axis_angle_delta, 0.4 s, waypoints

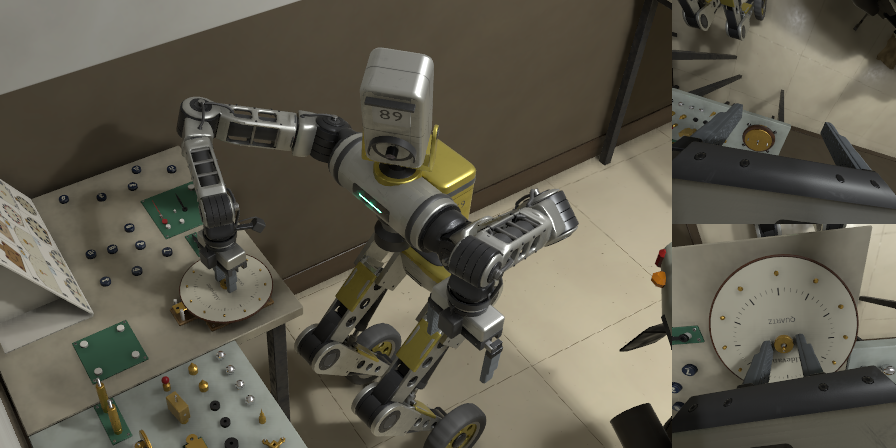R 415 -115 48, 0 0 -100, -3 100 0, 33. L 325 466 334, 0 0 -100, 0 100 0, 110. Base. Camera 1021 1009 1469, -45 -55 -70, -78 62 1

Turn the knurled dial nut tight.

right position: 0.0 0.0 0.0; rotation: 0.00 0.00 -1.00 0.5; gripper: 2.1
left position: 0.0 0.0 0.0
